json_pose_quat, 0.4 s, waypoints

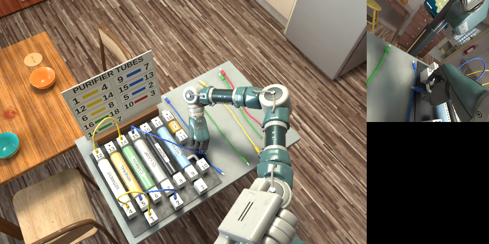R 368 -363 861, -7 23 -97, -67 71 22, 12, tips 15 28 124, 15 66 125, 6 43 74, -10 40 66, -22 40 60. Base. Camera 132 190 2092, 25 -43 -87, -87 -49 -1
{"arm": {"position": [0.368, -0.363, 0.861], "rotation": [0.006, -0.360, 0.925, 0.119], "gripper": 0.012, "thumb": [0.015, 0.028, 0.124], "index": [0.015, 0.066, 0.125], "middle": [0.006, 0.043, 0.074], "ring": [-0.010, 0.040, 0.066], "little": [-0.022, 0.040, 0.060]}, "base": [0.000, 0.000, 0.000]}

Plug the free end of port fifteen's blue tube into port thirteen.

{"arm": {"position": [0.365, -0.362, 0.855], "rotation": [0.005, -0.364, 0.923, 0.121], "index": [0.015, 0.066, 0.124], "ring": [-0.010, 0.040, 0.065], "little": [-0.021, 0.040, 0.059]}}
